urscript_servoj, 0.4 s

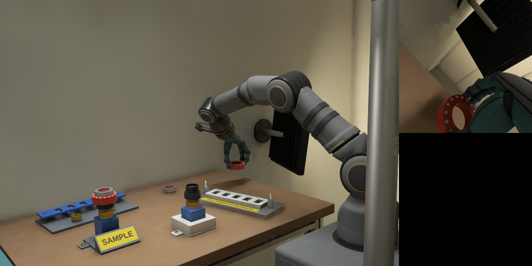R joints -17 41 -18 70 -26 74 100, 571 -59 71, 0 0 -100, 2 -100 0, 50, tips 13 8 105, 18 71 105, 3 71 105. Torso joints 472. Base. Camera -455 858 428, 78 -59 -18, -61 -79 -4
servoj([-0.2896, 0.7188, -0.3164, 1.2151, -0.4592, 1.2830, 1.7449])
rq_move(96)
set_thumb([0.013, 0.008, 0.105])
set_index([0.018, 0.071, 0.105])
set_middle([0.003, 0.071, 0.105])
set_torso([0.472])
set_base([0.000, 0.000, 0.0000])

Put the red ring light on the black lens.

servoj([-0.5506, 0.4501, -0.2823, 1.4516, -0.5212, 1.4072, 1.8833])
rq_move(142)
set_thumb([0.014, 0.025, 0.103])
set_index([0.017, 0.059, 0.104])
set_middle([0.003, 0.064, 0.104])
set_base([0.000, 0.000, -0.0001])
